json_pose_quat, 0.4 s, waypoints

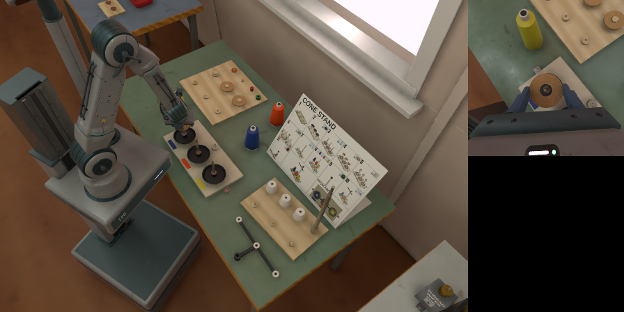R 107 372 116, -25 37 -89, 84 54 -1, 65. Base. Camera 787 -326 1236, -30 49 -82, 85 52 0
{"arm": {"position": [0.107, 0.372, 0.116], "rotation": [0.206, -0.465, -0.854, -0.106], "gripper": 0.065}, "base": [0.000, 0.000, 0.000]}

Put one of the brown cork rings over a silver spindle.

{"arm": {"position": [0.108, 0.373, 0.066], "rotation": [0.208, -0.464, -0.854, -0.111], "gripper": 0.059}}
